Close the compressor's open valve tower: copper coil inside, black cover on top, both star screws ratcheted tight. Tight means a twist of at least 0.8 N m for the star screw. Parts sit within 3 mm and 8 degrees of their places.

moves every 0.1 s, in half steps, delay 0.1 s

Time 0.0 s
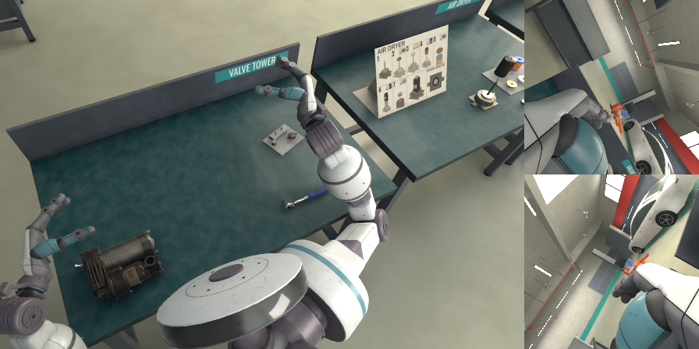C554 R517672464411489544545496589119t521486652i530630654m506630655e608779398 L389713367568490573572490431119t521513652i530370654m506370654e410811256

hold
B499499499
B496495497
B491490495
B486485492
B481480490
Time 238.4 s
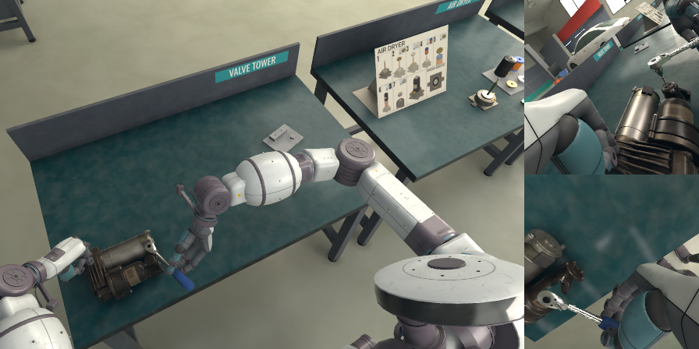C554 R452749348447533422533593516011t522542653i535571654m514575654e579717420 L385762356507598518464519409000t530445600i525437654m508446593e435720237

R506510580500418500500
R494510578500422500500
R484510572499426498500t516546476m493477488e405468431 Li499494501
R477510560500434497500e401448421
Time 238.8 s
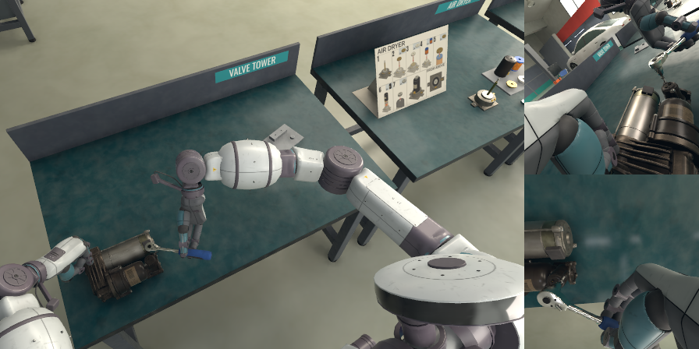C554 R458750362500532405518593531011t522542653i535571654m514575654e569718413 L385762356507598518464519409000t530446600i525438654m508446593e435720237

R474508547502448499500e413442422 L496544501
R479506528502470499500e446464446
Rt517546476i494479490m493476487e479486478 Le500502500
Li499494501
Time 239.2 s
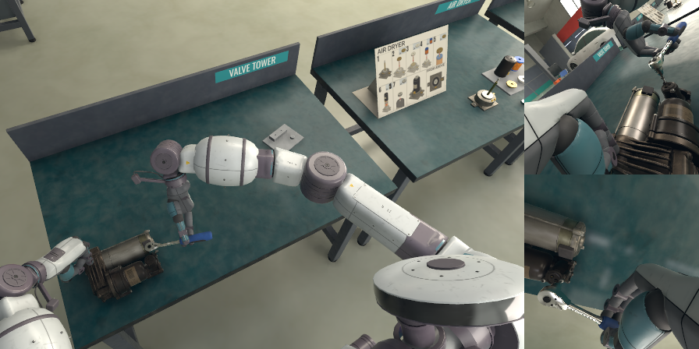C554 R457749371529531410508593535011t522542653i535571654m514575654e553709400 L385762356507598518464520409000t530446600i525437654m508446593e435721237

hold
R493510498502506499500i497480491
R500512484502524499500e541494541
R503512466502546496500e570496564
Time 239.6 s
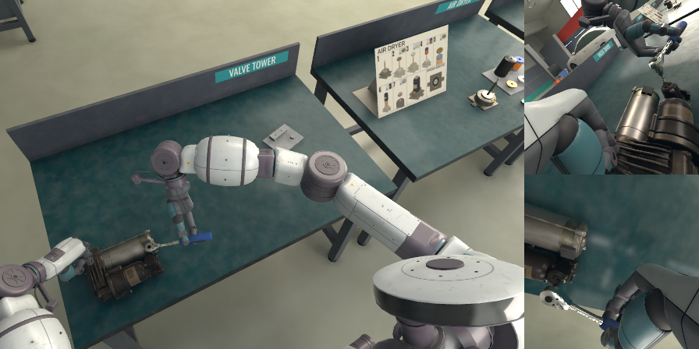C554 R456749369526532409508593535011t521541653i532571654m505575654e553709400 L385762355507598518464520409000t530446600i525437655m508446593e435720236

R503508451501564494500e592502575
R497510440499574496500e594504570
R491510435499580496500
R480510434499582496500
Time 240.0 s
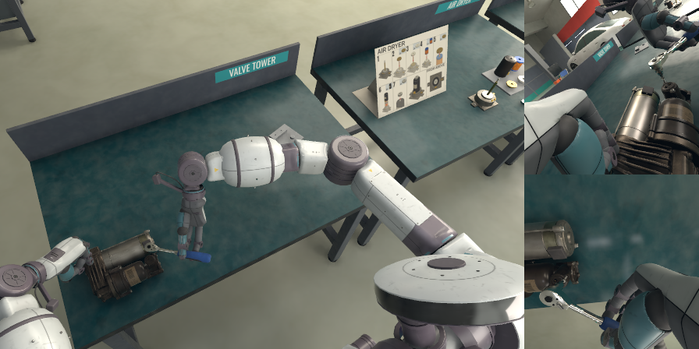C554 R456749357482532407522593528011t522541653i532571654m505575654e571709415 L385762356507598518464520409000t530446600i525437654m508446593e435720236

R468508436498584494500
R462508444496580495500t516547476e510442502
R459508453496572495500
R454508460496568495500
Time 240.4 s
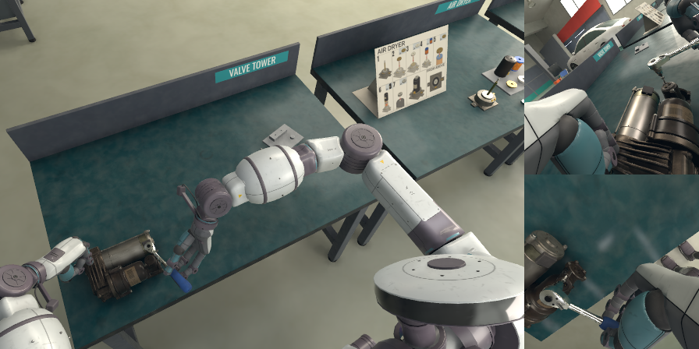C554 R449749345434531432533594511011t522541653i533571654m505575654e580701421 L385762355507598518464520409000t530446600i525437654m508446593e435719236

R451510465496566495500
R447510471497564497500t515546476
R447508479496562495500
R446510485496560495500e436452434
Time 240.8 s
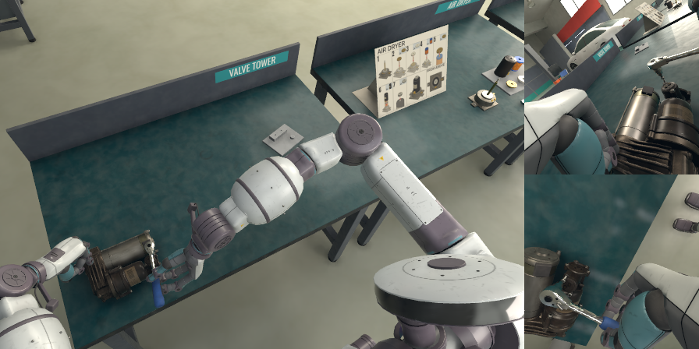C554 R438750339410531469534594494011t522541653i533571654m505575654e572682412 L385762356507598518464520409000t530446600i525437654m508446593e435719236

R446510490496558495500e434502445
R465510495496536498500e461542480
R501508504496496498500t514546476e511558530
R533508512496462498500e549560560
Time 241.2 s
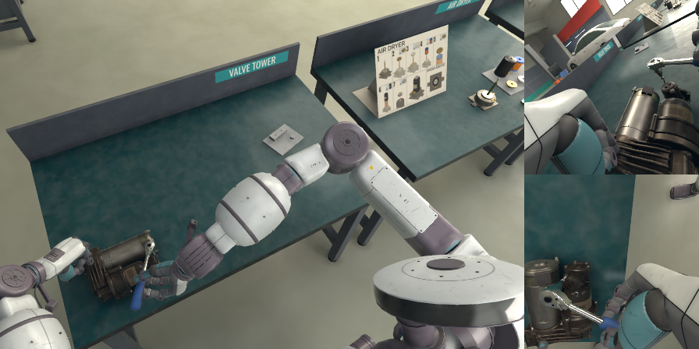C554 R430750338405532498532594484011t522541653i533571654m505575654e560679401 L385762355507598519464520409000t530445600i525437655m508446593e435719236

R545508520496444498500e567560569
R547508526494438499500e567596569 L497542503
R544508531496436498500e563630562
R543510540496434498500e552620545
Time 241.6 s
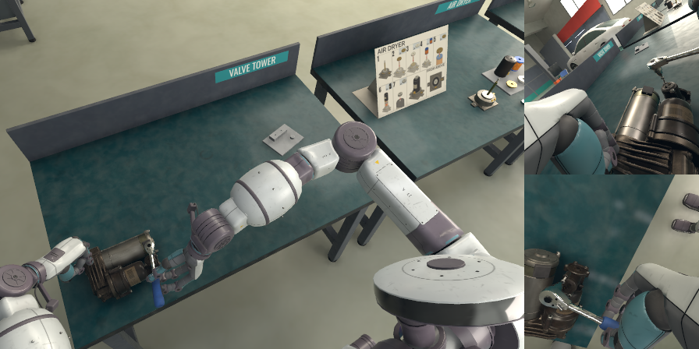C554 R441750340414532461536593498011t522541653i533571654m505575654e571692414 L385762355507598518464520409000t530445600i525437654m508446593e435720236

R538510546496432498500t513546476
R533510553496430498500
R528510562497424497500
R523510572497420497500
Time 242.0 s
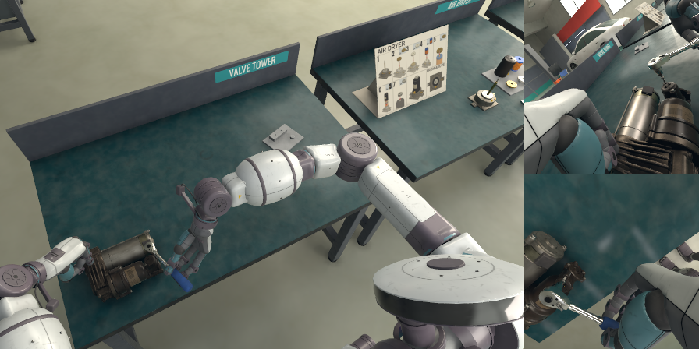C554 R451750348444533424533593516011t521541653i533571654m505575654e579711421 L385762355507598518464520409000t530445600i525437654m508446593e435720236

R511510576497418497500
R500510575497420497500
R489510571499424496500t513546477m502475486
R482510564500432497500
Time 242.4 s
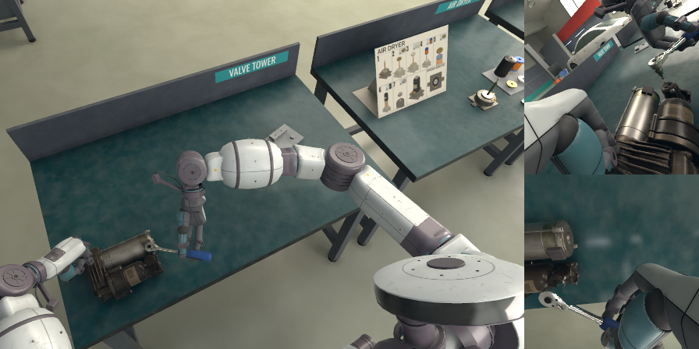C554 R457750362497532405518593531011t521541653i533571654m505575654e570716414 L385762356507598518464519409000t530446600i525437654m508446593e435720236

R478510549500446497500
R486510514500486497500t512546477m496478489
R497510477502528499500
R503510453502558499500
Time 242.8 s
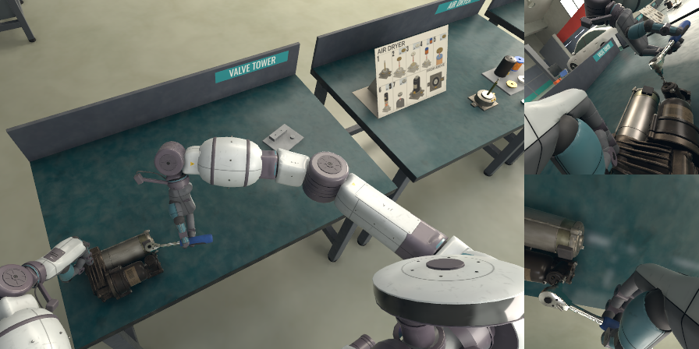C554 R457750368520532407511593534011t520541652i533571654m509575654e556712403 L385762355507598518464520409000t530445600i525437654m508446593e435720236

R502508442500572497500m500476487
R494506435499578496500
R483506431499582496500m502475486
R474506433497584497500
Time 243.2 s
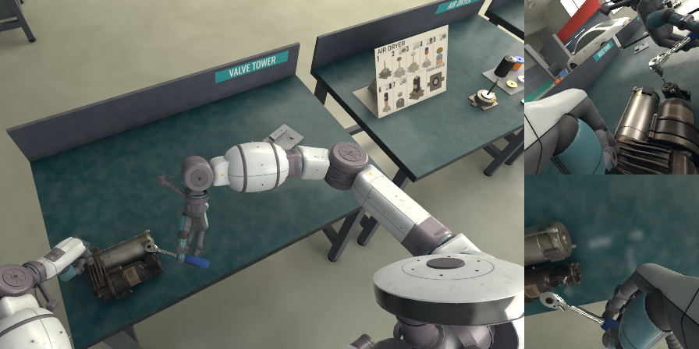C554 R455750355471532410526593525011t519542652i532571654m505575654e573717417 L385762356507598518464520409000t530445600i525437654m508446593e435720236

R466508440497580497500
R460508448496574495500
R454506453496572495500
R449508459497570497500
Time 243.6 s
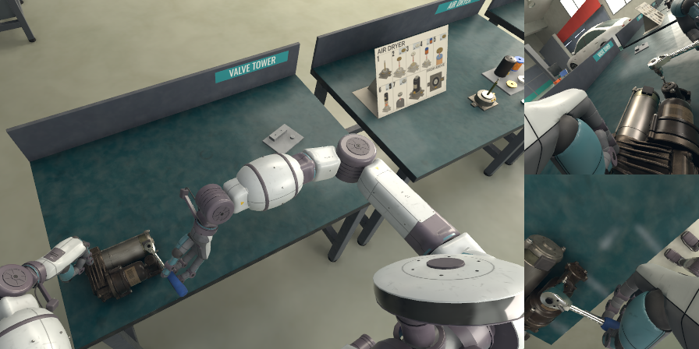C554 R446750343427532439535594507011t519541652i532570654m504575654e579713420 L385762356507598518464520409000t530446600i525437654m508446593e435720236

R447508466497568497500 Li499494501
R442508473496568495500e436472454
R442506480495564497500e433500449
R447510486496558498500e433502446
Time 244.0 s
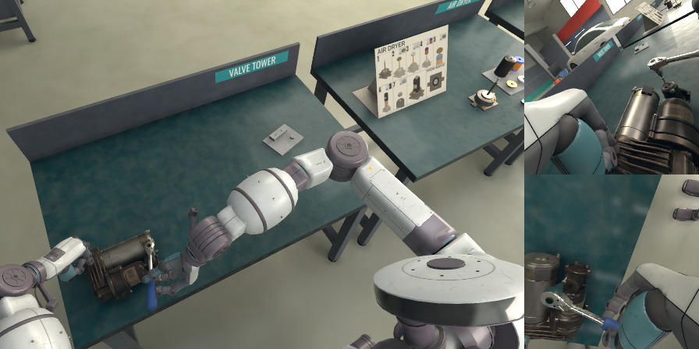C554 R435750339407532481534594490011t519541652i532570654m504575654e568701413 L385762356507598518464520409000t530445600i525437654m508446593e435719236

R472508494496528498500
R510508502496486498500 Li499493501
R539506512496454498500t513546477m503474486
R549508519496440498500
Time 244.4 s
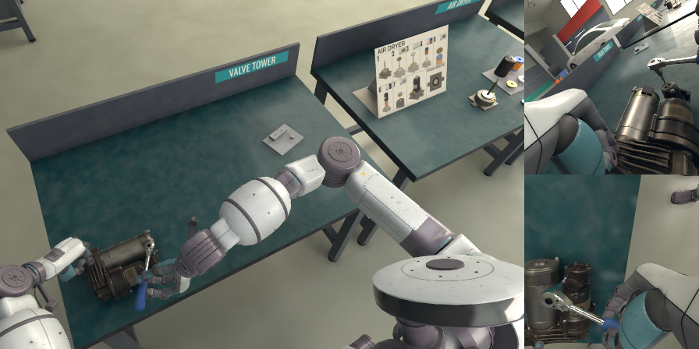C554 R433750338406532489533593487011t519541652i533570654m504575654e562702408 L385762355507598518464520409000t530445600i525437654m508446593e435719236

R548508528496434498500e569532549 L497540503
R546506537496432498500i497480491m499476488e563534542
R542504545496430498500 L497542503
R536508550497430497500
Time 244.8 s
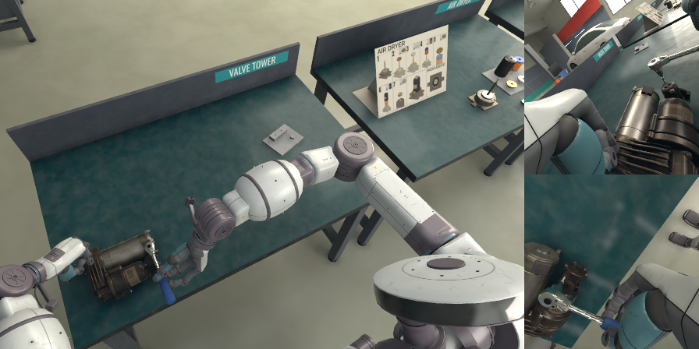C554 R445750342422532447536593503011t520541652i533570654m505575654e576708418 L385762355507598518464520409000t530445600i525437655m508446593e435719236

R533510556499426498500i496480491m503473485
R526510564499422498500m505472484
R517508574497418497500
R504506577497420497500i495479490m498478488
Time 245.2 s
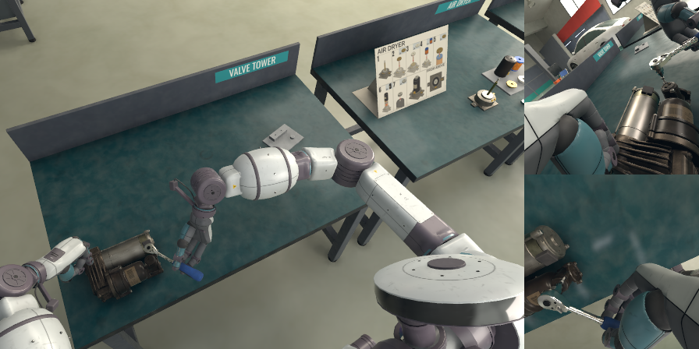C554 R455750352462532414529593522010t520542652i534570653m510575654e579718420 L385762355507598518464519409000t530445600i525437654m508446593e435719236

R493508573500422497500
R485510567502426499500e403464429 Li499494501
R480508558502434499500t514543478i499481492m494481491e400456419
R481504536502458499500e431470438
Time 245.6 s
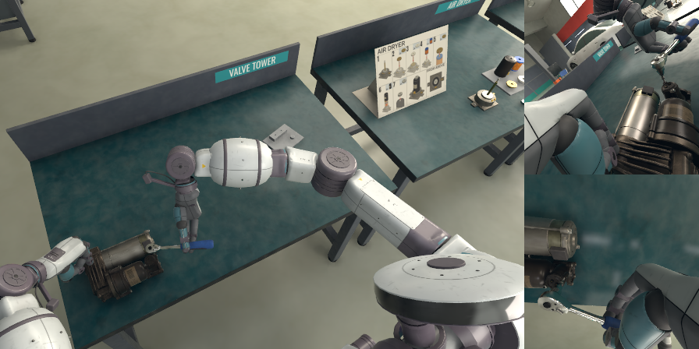C554 R457750367513532406514593533008t519544652i531570653m514574654e563715409 L385762356507598518464519409000t530445600i525438654m508446593e435719236

R490504498502502499500e503492500
R502506467502540499500i497479491m496478488 Li499493501
R506506451500564500500t503528485i496481492m498487493
R502504439500574500500m499490495
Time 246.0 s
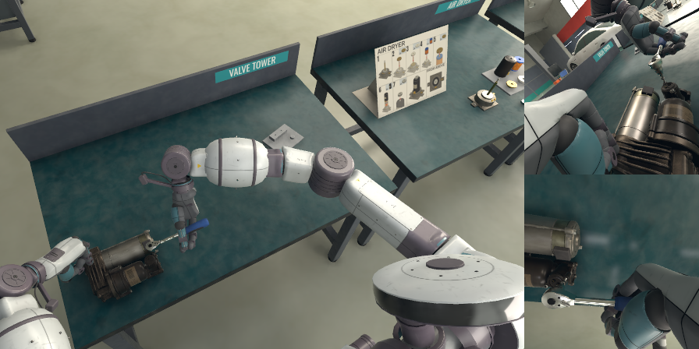C554 R457750364506532405517593533000t525560647i534568653m509560647e561713407 L385762356507598518464520409000t530445600i525437654m508446593e435719236

R495504440500570500500t503527485i495479491m499492497
R491504464500542500500t504528485i496478491m499492497 L496542501
Rt503529484i496477490m498492496
Rm499492496
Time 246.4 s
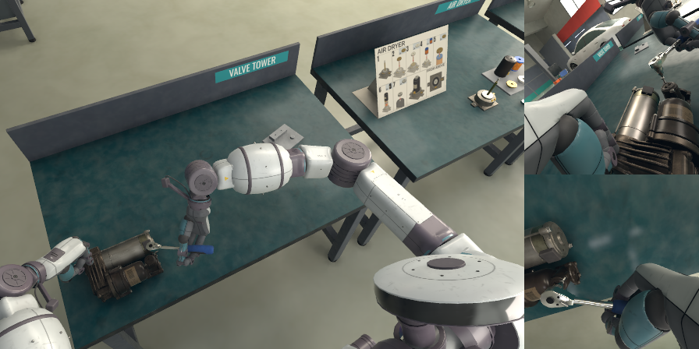C554 R455750354470532410527593524000t522561647i530570654m506557647e576716418 L385762355507598518464520409000t530445600i525437655m508446593e435719236

R495506504t506525485i501477490m501495498
Rt504520488i504479492m500497499
Rt502514492i503483494m498499500
Rt501507495i501487496m500503502
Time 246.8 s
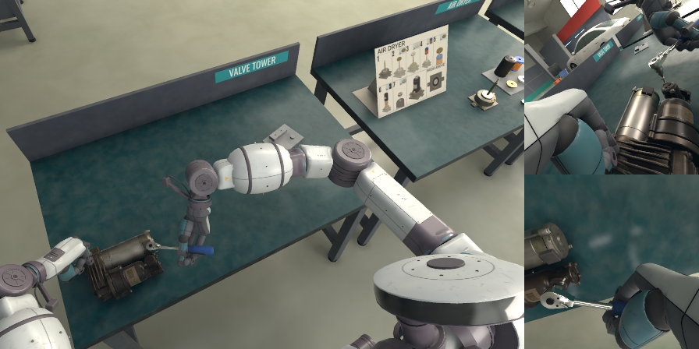C554 R455750354470532410527593524000t523561647i532570655m507557648e576716418 L385762356507598518464520409000t530445600i525437654m508446593e435719236

Rt499501499i499492498m500505504
Rt499496500i500497499m500508504
Rt498481503i501511501m500521506
Rt497465504i501523502m499530506
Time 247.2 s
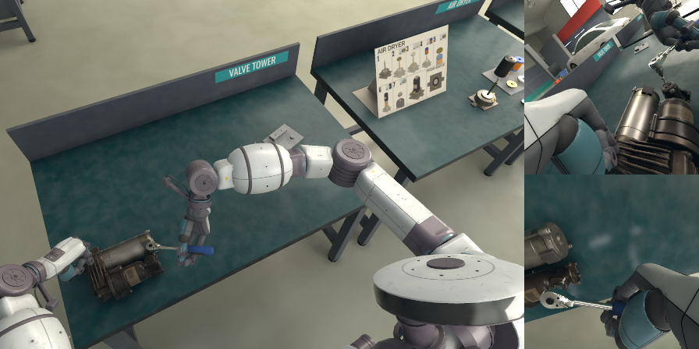C554 R455750354470532410527593524000t523558647i534569655m507559650e576716418 L385762356507598518464520409000t530445600i525437654m508446593e435719236

Rt497463504m499529504
Rt499476502i500520500m500520501
R493506504t500490501i499509499m502510500
Ri499504499m502504500
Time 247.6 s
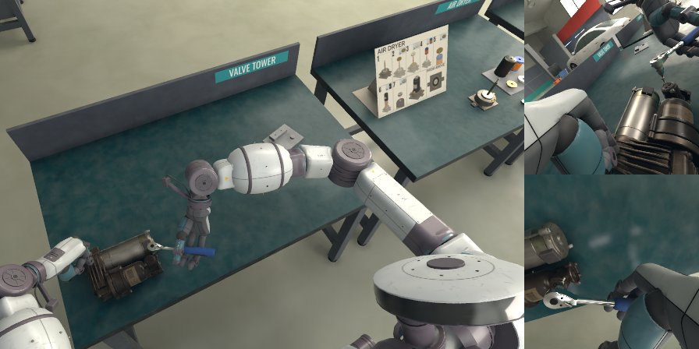C554 R455750354470532410527593524051t520522652i535594656m506593655e576716418 L385762356507598518464520409000t530445600i525437654m508446593e435719236

Rt500500501i499499499m502500500
hold
Rt501501500
Ri500499500
hold
Rt500501501
Rt500501501
hold
Ri500499499
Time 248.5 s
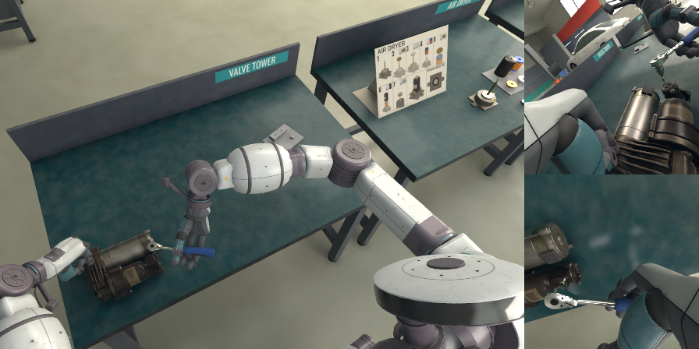C554 R455750354470532410527593524051t521522653i534594655m508594655e576716418 L385762356507598518464520409000t530445600i525437654m508446593e435719236

hold
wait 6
R498506510500494503500
R498508517501488507500
R499510521502484512500
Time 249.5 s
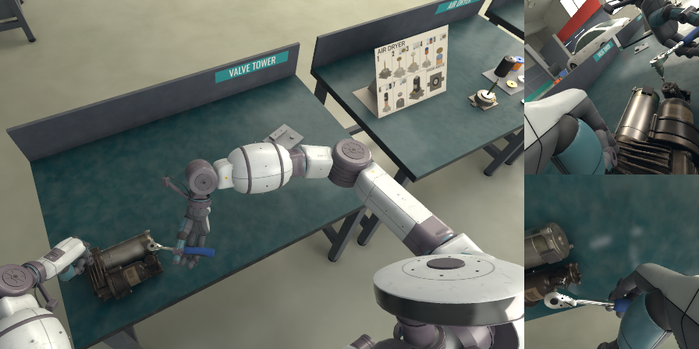C554 R456751355472532410525593525050t521522653i534593654m508594655e576716418 L385762356507598518464520409000t530445600i525437654m508446593e435719236

R499508521502484512500
R501508520500484510500
R501508520502484509500
R499508521503484510500
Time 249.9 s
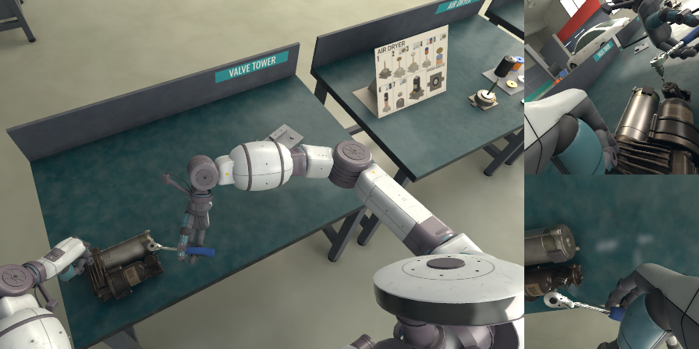C554 R457751359480531407514595529050t521522653i534593654m508594655e577718419 L385762356507598518464520409000t530445600i525437654m508446593e435719236

R499508521502484512500
R499510521500484510500
R499510521500484510500
R500508518502484509500
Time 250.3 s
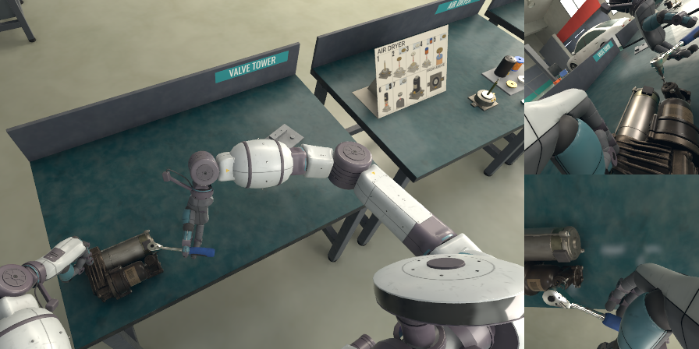C554 R459752363489531406502595531050t521522653i534593654m508594655e578720419 L385762356507598518464520409000t530445600i525437654m508446593e435719236

R498508517502488509500
R496506511501492504500
hold
R494504502500500500500
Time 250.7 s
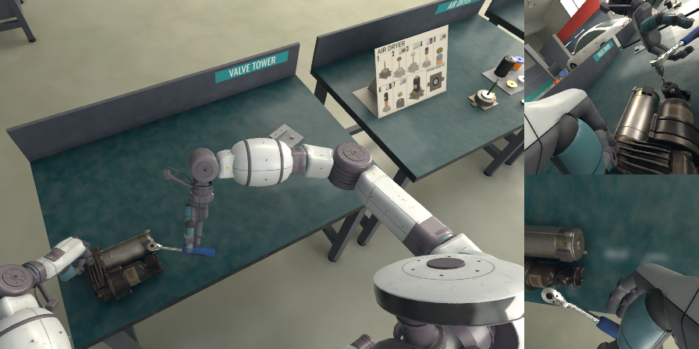C554 R460752365495532405495595532050t521522653i534593654m508594655e578721419 L385762356507598518464520409000t530445600i525437654m508446593e435719236

hold
hold
R494506502t500502500i500499501m501497500
R493506501t500505500i500496501m501494500
Rt500509500i500492500m500491499
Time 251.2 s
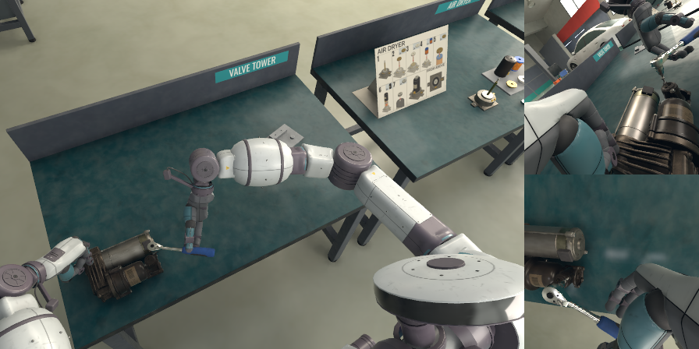C554 R460752365495532405495595532050t521523653i534593654m509593655e578721419 L385762356507598518464520409000t530445600i525437654m508446593e435719236

R494506502t500511500i500490500m500489500
Rt500511500i500489500m500489500
Rt500511500i500489500m500489500
R494506502t500510500i500493500m500494500
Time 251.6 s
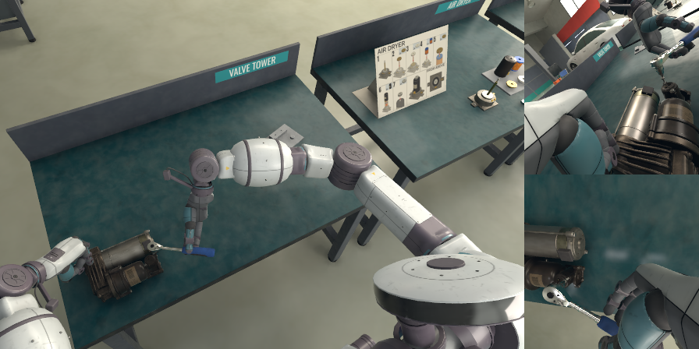C554 R459752365495532405495595532028t521534653i534583655m509581655e578721419 L385762356507598518464520409000t530445600i525437654m508446593e435719236

Rt500504500i499493500m500494500
Rt500500499i499498499m500498499
Rt501504498i499497499m500496498
Rt501509497i499497498m499495497
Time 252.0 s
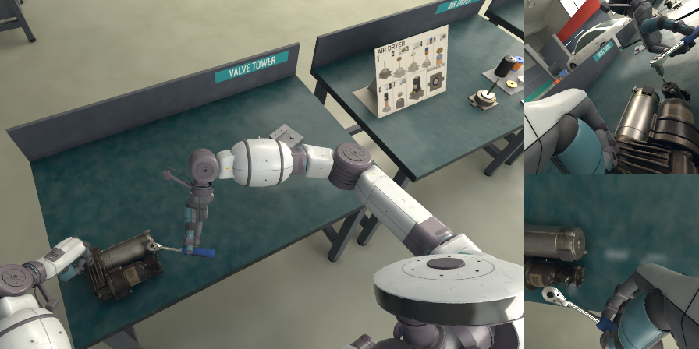C554 R459752365495532405495595532017t521538654i534575655m509576656e578721419 L385762356507598518464520409000t530445600i525437654m508446593e435719236

hold
Rt501510498i500496499m499494498
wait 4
R494502502499500496500t502520493i498491497m500489495
R493500504501500494500t504535485i497483493m499482491
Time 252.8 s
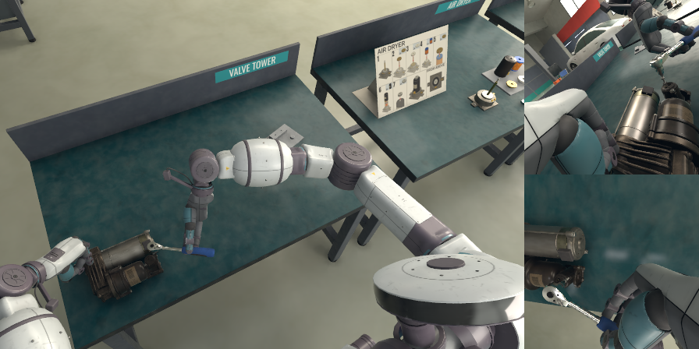C554 R459752365495532405495595532015t521540653i534574655m509576655e578721419 L385762356507598518464520409000t530445600i525437654m508446593e435719236

R491498502502500493500t506545478i496478491m498476488
R491500502501500492500
R493500501499500493500i496477491m499476488
R494500502499500493500
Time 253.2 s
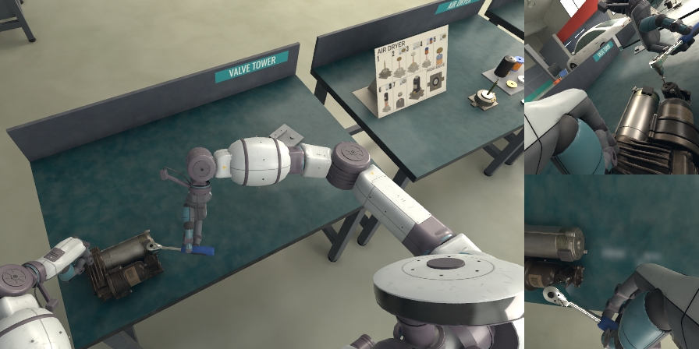C554 R459751365496533406499594533012t520542653i533574654m504575655e576719418 L385762356507598518464520409000t530445600i525437654m508446593e435719236

Rm504476487
Rt507542480i497478491m503476488
Rt505540481i498479491m501477488
Rt504537484i498481492m498479490
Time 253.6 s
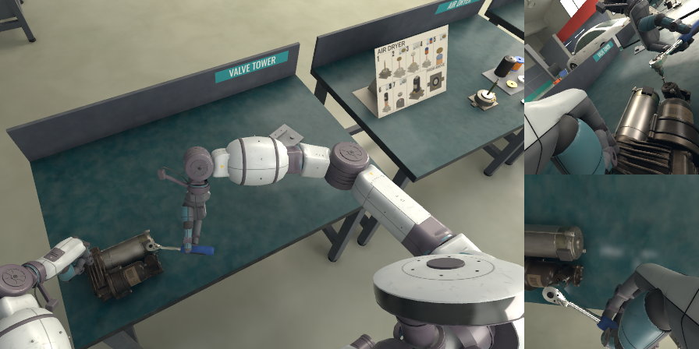C554 R459750365496533406501594533012t521542653i533574655m510575655e575718417 L385762356507598518464520409000t530445600i525437654m508446593e435719236

R497506503500498497500t506540482i497480492m504477489
R493506504500500490500t505543479i496478491m501476488
R487504503499500480500
R486506501499500477500t505544478
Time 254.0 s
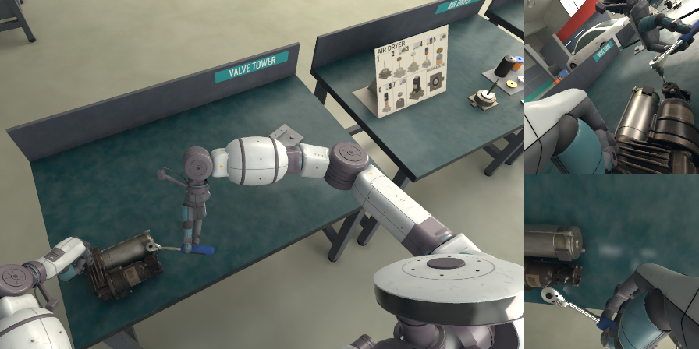C554 R459750365498533406503594533012t521541653i534573654m510575655e573717417 L385762356507598518464519409000t530445600i525437654m508446593e435719236

R486506496501504479500t506544478i495479491
R490508482499522486500
R491508461501546494500e543500530
R488510445500566500500e567500544
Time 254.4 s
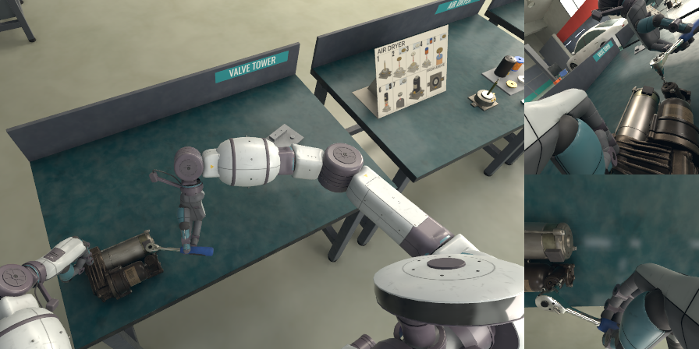C554 R458750363496533406519593532011t519541653i534571654m514575655e569715414 L385762356507598518464520409000t530445600i525437654m508446593e435719236

R478506432500578500500t511545478i496482492m493475487e559480537
R468508433500582500500e537458524
R462506441500576500500e515446509
R463506448497568500500e493444495
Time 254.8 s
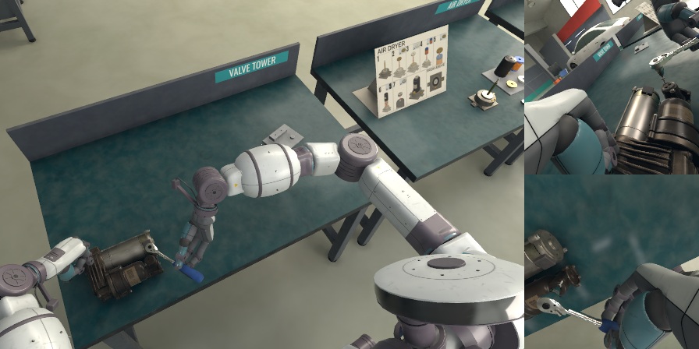C554 R453751350448534421532593519011t515541652i534571654m508576655e580711421 L385762356507598518464519409000t530445600i525437654m508446593e435720236

R458506455497566500500t516545478
R454508460499564498500
R448506465497564497500
R446506472497562497500e434454448
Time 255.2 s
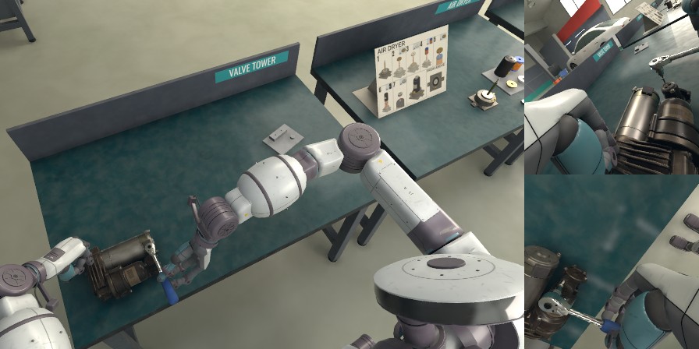C554 R444751341417533455536593502011t515541652i534571654m506576655e576697418 L385762356507598518464519409000t530445600i525437654m508446593e435719236

R443508477499562498500e433496449
R443510484499560498500t517545478i496481492m501474486e431534451
R451508491497550500500e442546457
R472508497497528500500e468534477
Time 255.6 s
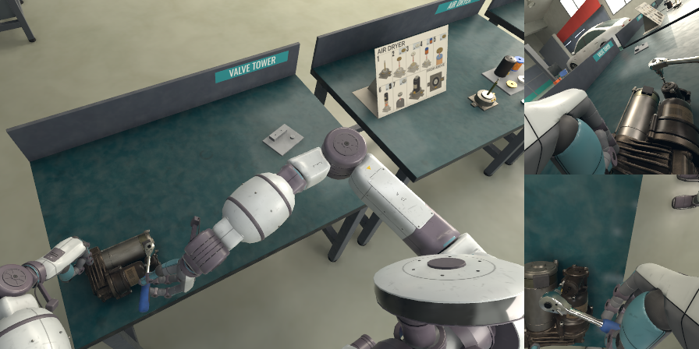C554 R433751338405532496533593486011t515541652i534571654m507576655e562693407 L385762356507598518464520409000t530445600i525437654m508446593e435719236

hold
hold
hold
R512508511499480498500t515545477m494474485
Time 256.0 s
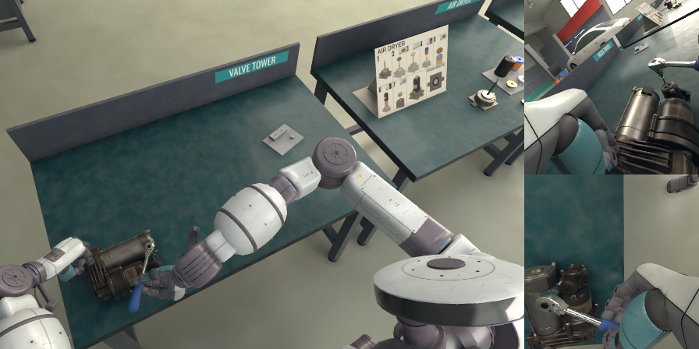C554 R430751337406532507530594482012t518541653i534571654m513575655e557697403 L385762355507598518464520409000t530445600i525437655m508446593e435719236

R532508517497456497500e557512551 Li500494501
R547506523497442497500e573512561
R551506531497436500500e578522560
R550510536497432500500t517546477m498474486e573546554 Li499494501
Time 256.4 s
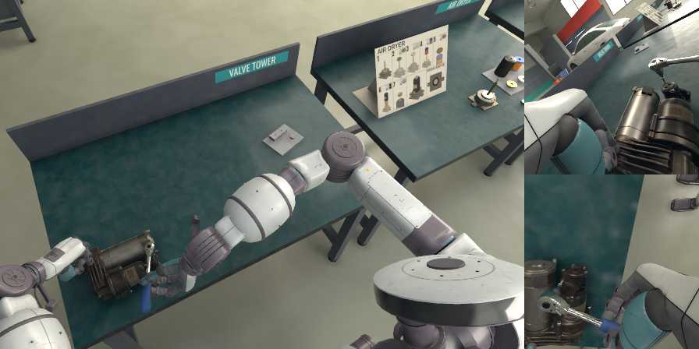C554 R437750338407533483535593490012t517541652i533571654m509576655e566699411 L385762356507598518464520409000t530445600i526437654m508446593e435719236

R544508541497432497500e560548541 Li499494501
R538508546497434497500e544546529
R532506554497434500500t517546477m494473485e531546519
R525508562497430497500
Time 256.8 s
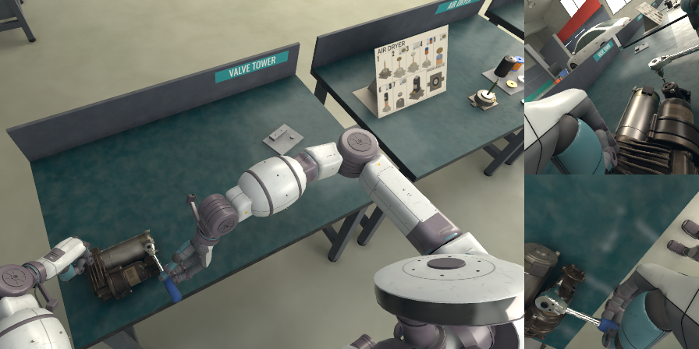C554 R448750343426533442536593508012t519541653i534571654m514575654e579707420 L385762355507598518464520409000t530445600i525437654m508446593e435719236

R520508572497424497500 Li499495501
R514508574497420497500m498474486
R505512576499420498500
R493510573499422498500
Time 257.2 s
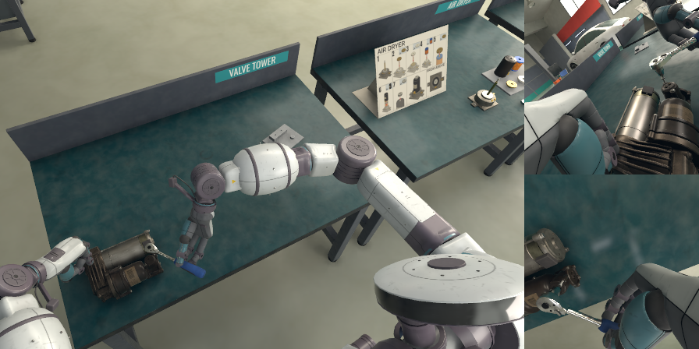C554 R456750355467533412527593525012t518541653i533571654m508576655e578715420 L385762356507598518464519409000t530445600i525437654m508446593e435719236

R485510567497428497500 Li499494501
R478508559499436496500 Li499494501
R484508534500462497500t519546476
R496508495500506497500
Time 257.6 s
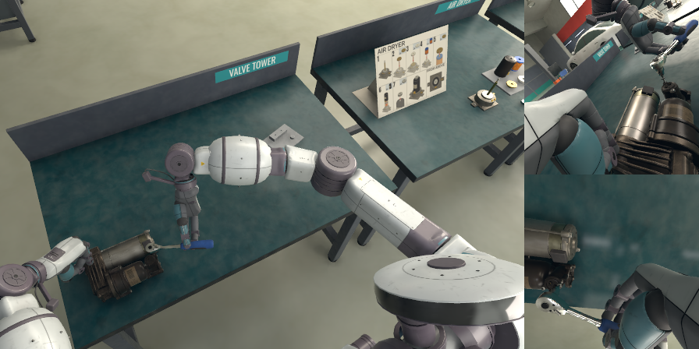C554 R457750369516532407511593534012t518541653i533571654m509576655e560713406 L385762356507598518464519409000t530445600i525438654m508446593e435719236

R506510464502544499500 Li499494501
R505510447502566499500
R498508434500576497500 Li499494501
R490508431497580497500
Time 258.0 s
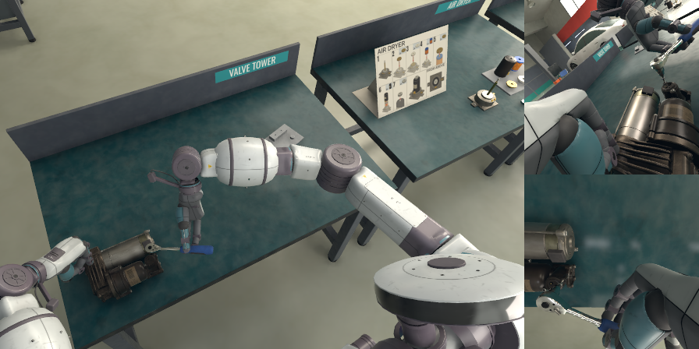C554 R458750363495534406518593532012t518541653i533571654m509575655e569715414 L385762356507598518464519409000t530445600i525438654m508446593e435719236

R478508432497580497500
R471508439497578497500 Li499494501
R463508445497574497500 Li499494501
R458510452497570497500 Li499494501
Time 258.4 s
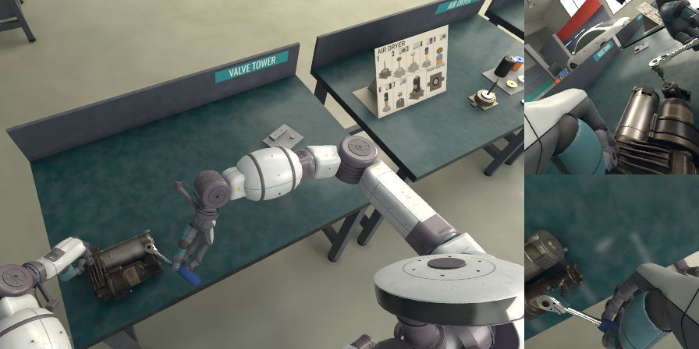C554 R453750348444533424532593517012t519541653i533571654m509575655e581714421 L385762355507598518464520409000t530445600i525437654m508446593e435719236

R453510458497568497500 Li499494501
R447508463497568497500 Li499494501
R442510470497568497500e436468457 Li499494501
R438510478497568497500e427514449 Li499494501
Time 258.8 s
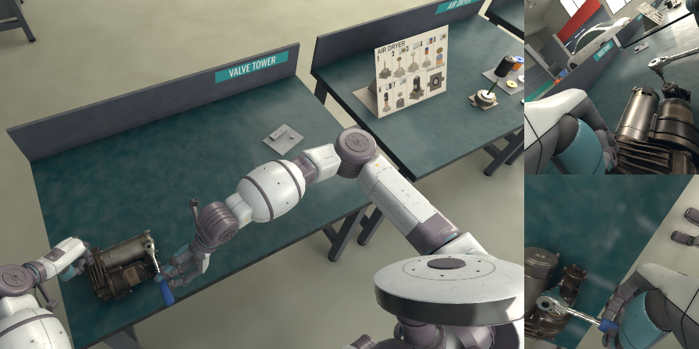C554 R443750340414532461535594499012t519541653i533571654m509575655e574702417 L385762355507598518464520409000t530445600i525437654m508446593e435719236

R442512486497562497500t519547476m498473485e427524446
R451508494496552498500
R483508504496516498500
R517508512496476498500
